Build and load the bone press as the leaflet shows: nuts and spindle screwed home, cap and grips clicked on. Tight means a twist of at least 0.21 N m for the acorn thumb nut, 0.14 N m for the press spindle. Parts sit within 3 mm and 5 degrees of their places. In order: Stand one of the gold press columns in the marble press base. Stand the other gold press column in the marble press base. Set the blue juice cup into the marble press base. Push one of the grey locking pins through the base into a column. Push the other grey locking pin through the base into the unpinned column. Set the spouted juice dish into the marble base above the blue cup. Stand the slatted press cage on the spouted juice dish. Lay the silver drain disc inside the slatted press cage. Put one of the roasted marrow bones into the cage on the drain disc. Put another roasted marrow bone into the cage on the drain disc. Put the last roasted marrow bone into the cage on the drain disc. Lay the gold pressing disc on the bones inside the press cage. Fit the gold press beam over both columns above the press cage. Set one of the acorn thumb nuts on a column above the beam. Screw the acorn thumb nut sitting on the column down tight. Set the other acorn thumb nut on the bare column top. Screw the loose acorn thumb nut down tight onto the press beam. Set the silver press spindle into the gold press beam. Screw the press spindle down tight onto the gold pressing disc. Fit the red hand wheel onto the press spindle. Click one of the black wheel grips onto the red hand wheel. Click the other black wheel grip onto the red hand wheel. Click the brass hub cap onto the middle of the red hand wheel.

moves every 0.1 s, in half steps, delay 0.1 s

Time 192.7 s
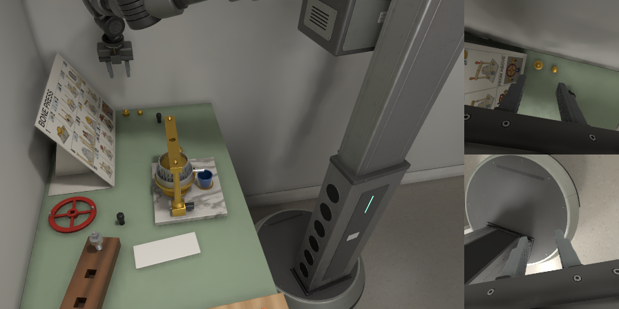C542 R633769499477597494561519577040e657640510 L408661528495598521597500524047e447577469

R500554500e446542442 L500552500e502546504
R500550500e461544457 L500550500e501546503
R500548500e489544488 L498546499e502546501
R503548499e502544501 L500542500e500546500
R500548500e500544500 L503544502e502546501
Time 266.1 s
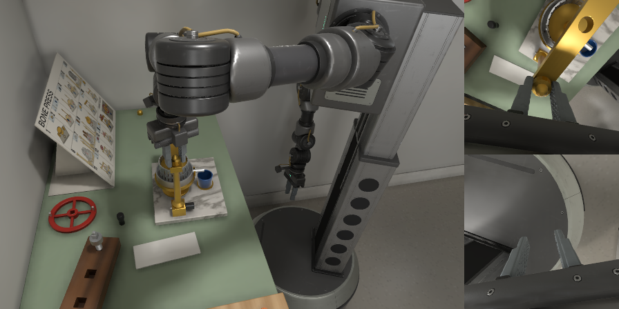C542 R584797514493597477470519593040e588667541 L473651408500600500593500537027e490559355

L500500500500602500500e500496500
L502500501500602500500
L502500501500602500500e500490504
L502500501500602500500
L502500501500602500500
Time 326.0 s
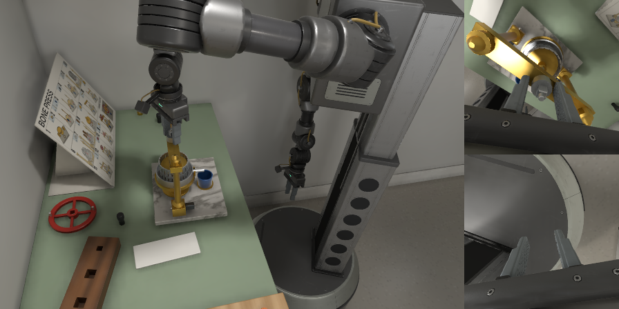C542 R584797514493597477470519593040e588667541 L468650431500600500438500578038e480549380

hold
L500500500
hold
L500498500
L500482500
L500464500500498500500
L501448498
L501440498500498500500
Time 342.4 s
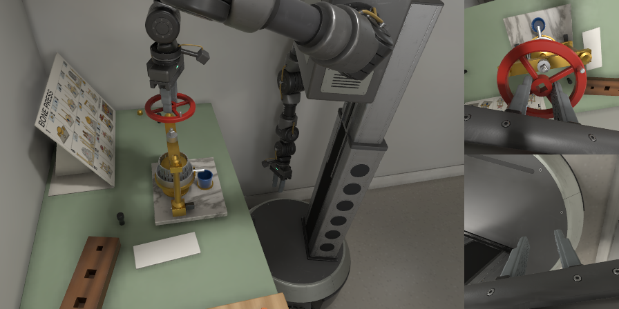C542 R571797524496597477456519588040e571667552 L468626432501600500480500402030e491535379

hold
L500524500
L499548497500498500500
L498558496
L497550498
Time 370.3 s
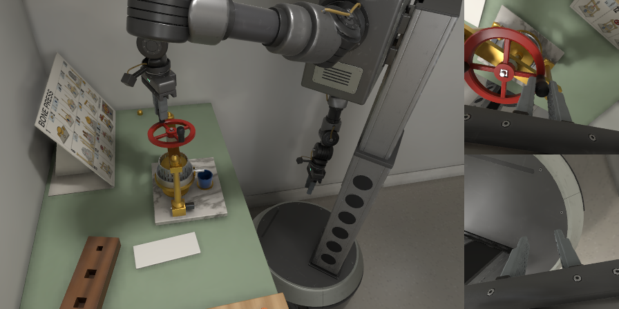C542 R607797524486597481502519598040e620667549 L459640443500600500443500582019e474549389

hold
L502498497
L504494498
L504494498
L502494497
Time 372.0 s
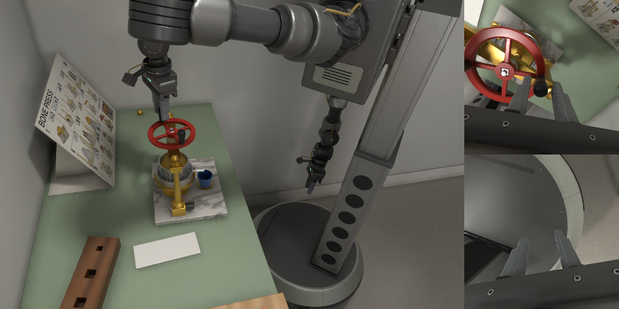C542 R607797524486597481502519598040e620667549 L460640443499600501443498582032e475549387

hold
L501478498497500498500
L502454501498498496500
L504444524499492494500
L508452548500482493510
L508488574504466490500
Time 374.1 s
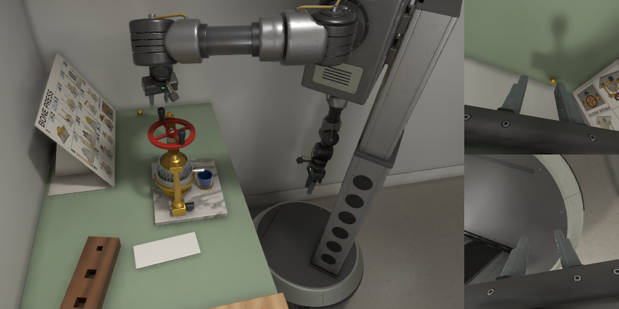C542 R607797524486597481502519598040e620667549 L443675512480590539412501453042e462583430

L439566559512446515500e524570579
L442564551510452514500e530572576
L451550536508468510500e527554562
L464536523505484508500
L480518509501492506500
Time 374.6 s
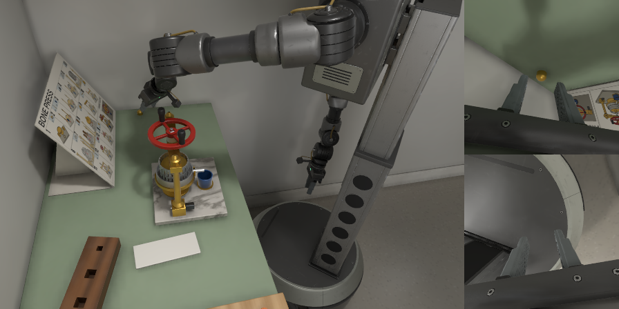C542 R607797524486597481502519598040e620667549 L428692527456583534439501421042e468600450

hold
hold
hold
hold
L500500500
L495504504
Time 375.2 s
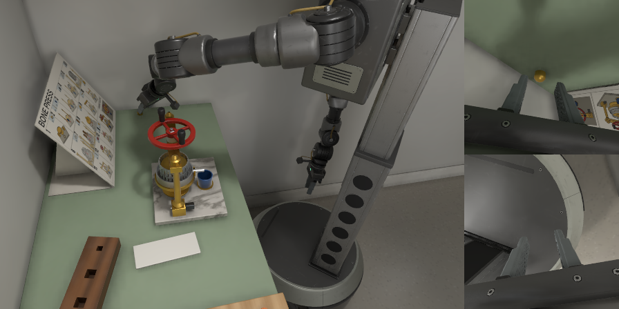C542 R607797524486597481502519598040e620667548 L425694528453582533442500419042e470603453

L485512512502502501500
L480520516
L480526516
L481524514501500503500
L485522512
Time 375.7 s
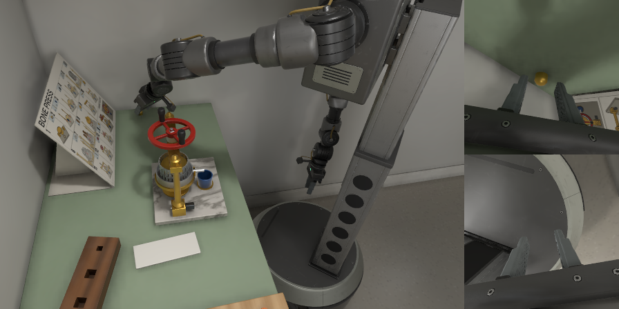C542 R607797524486597481502519598040e620667548 L421699532453581534441500419042e473606458

L490516508
hold
hold
hold
L500500500500500500460
L500500500500500500460
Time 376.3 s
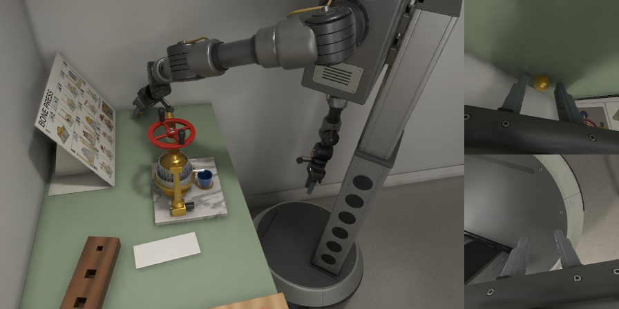C542 R607797524486597481502519598040e620667548 L420701533452581534441500419042e476609463

L500500500500500500460
L501500498500500500472
hold
hold
hold
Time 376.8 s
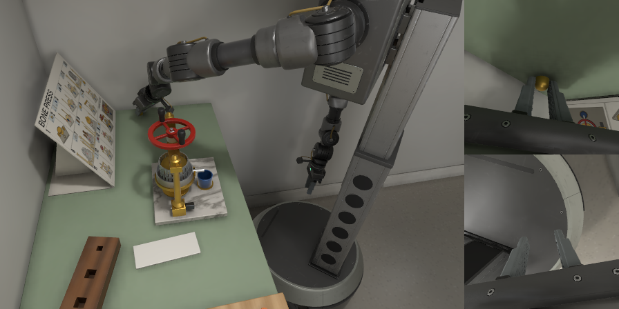C542 R607797524486597481502519598040e620667548 L420701533452581534441500419020e476609462

hold
L505478496
L514456490
L526434474501504498500
L538424458501510498500
L542418444501512498500
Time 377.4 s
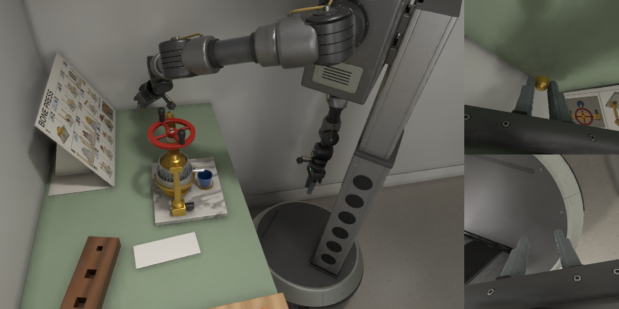C542 R607797524486597481502519598040e620667548 L423694530453581535440500420020e471603455

L543420440501512498500
L542422437500512500500
L540424433498514499500
L538426429498514499500e489438408
L537428426500512500500
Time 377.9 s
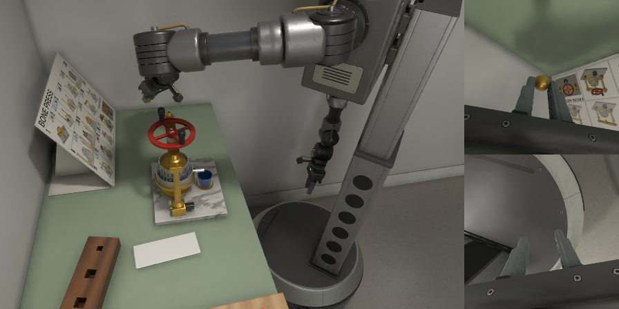C542 R607797524486597481502519598040e620667549 L435670512458581541431500428020e463584425

L536430424500512500500
L536432421499514497500
L534434420499514497500
L534434420500512500500
L534436417500512500500
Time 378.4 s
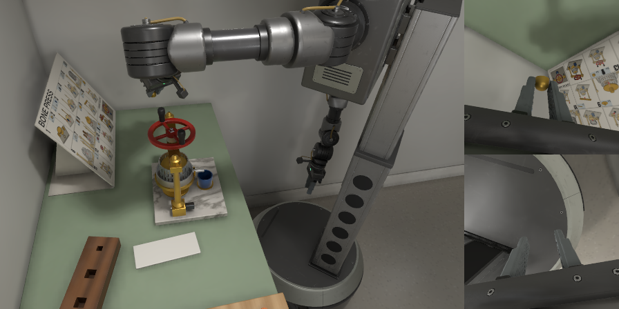C542 R607797524486597481502519598040e620667549 L445652492463581546423500436020e467573398

L535438415500514500500
L535440415498514499500
L533442414498512499500
L532444412500512500500
L533448410500514500500
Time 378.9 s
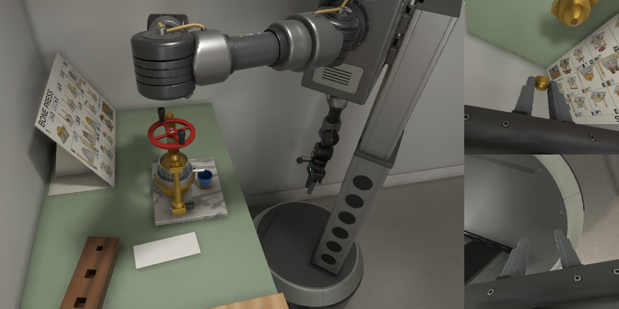C542 R607797524486597481502519598040e620667549 L453637471467581549417500445020e478568377

L534452405499514497500
L535460404499512497500
L534472401500512500500
L534486401500514500500
L529516412500514500500
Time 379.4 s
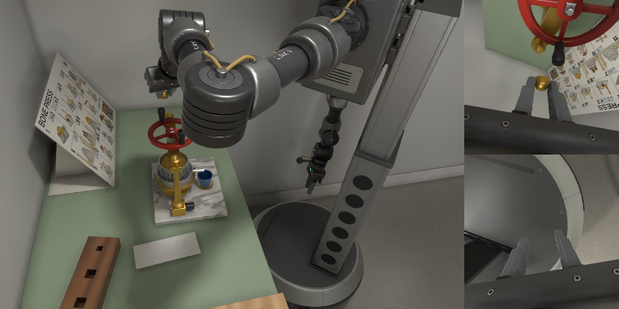C542 R607797524486597481502519598040e620667549 L463626444474580553410500456020e507573348

L523546430498512499500e577536461
L515556457e547528478
L505548482
L500528496
hold
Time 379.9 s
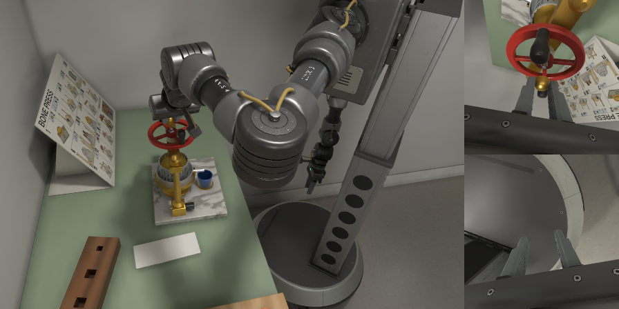C542 R607797524486597481502519598040e620667549 L467635431478581555407500462020e518578343

L501500498
L501500498
hold
L502504501
L502508501
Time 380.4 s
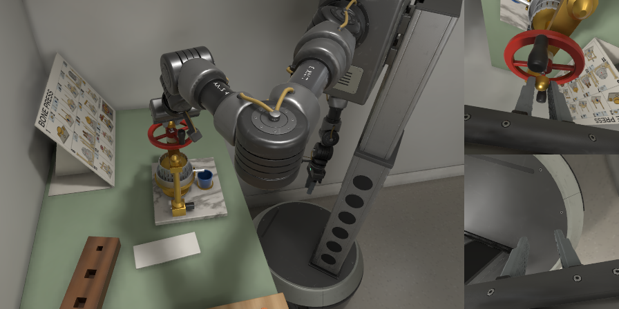C542 R607797524486597481502519598040e620667549 L467637431478581554408500462020e518579343

L503510499502502501500
L503510499
L500512500
L500512500
L500508500
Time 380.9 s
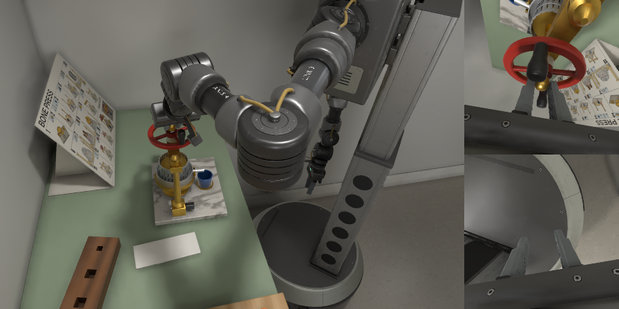C542 R607797524486597481502519598040e620667549 L468640431478580555407500463020e519579342

hold
hold
hold
L502504501
L502508501
L500512500
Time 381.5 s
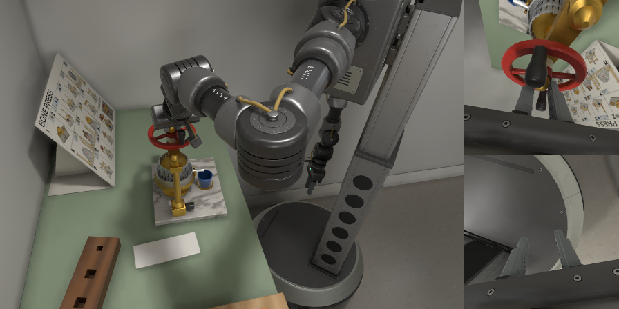C542 R607797524486597481502519598040e620667549 L468641431478580555407500463020e518579342

L501516498
L501520498
L501522498
L498500499498500499500
L500498500
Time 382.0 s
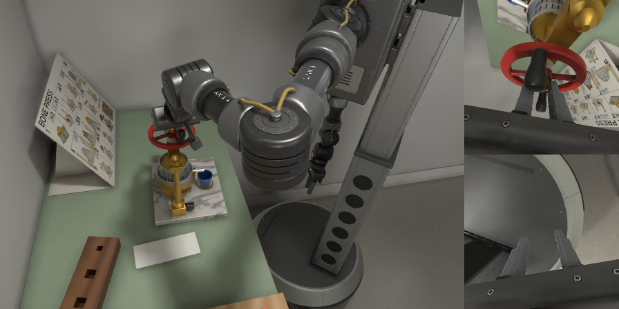C542 R608797524486597481502519598040e620668549 L468641431477580556407499463020e519579342

L500498500498500499500
hold
hold
hold
L500496500498500499500
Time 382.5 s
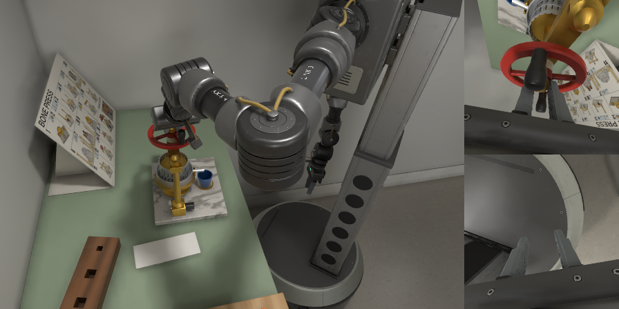C542 R607797524486597481502519598040e620668549 L468641431477580555407499463020e519579342

hold
hold
hold
hold
L502498501
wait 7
L500500500500500500511
hold
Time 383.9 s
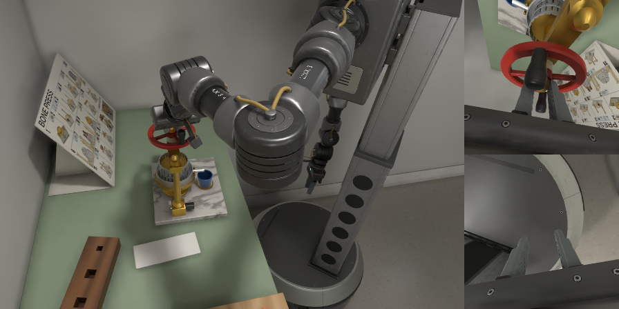C542 R607797524486597481502519598040e620667549 L468641431478581555407499463020e518578342

hold
hold
L500500500
hold
hold
L502476501
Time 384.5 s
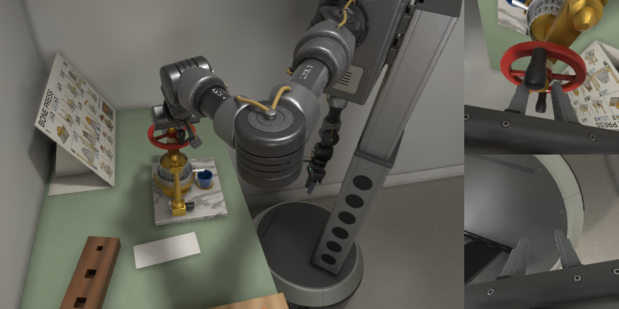C542 R607797524486597481502519598040e620667549 L468641431478581555407499463031e518578343

L502452501498502499500
L501436513487510494500
L502432530476518489500
L504448557461528487500
L511474580451534488500
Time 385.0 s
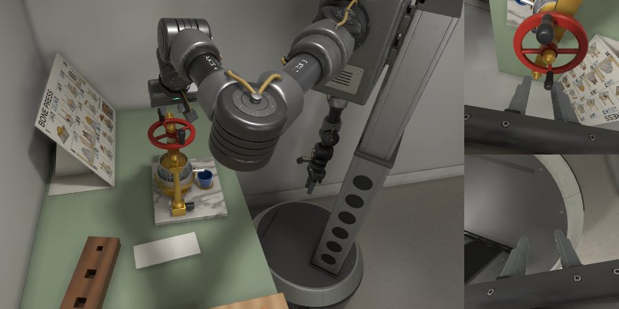C542 R608797524486597481502519598040e620667549 L469627436489590543403500475031e501570352

L522506589446538492500e345402667
L534530585445538494500e372392687
L541548566446536499500e404404704
L547560553447536502500e431420721
L550568544447538505500e455440739
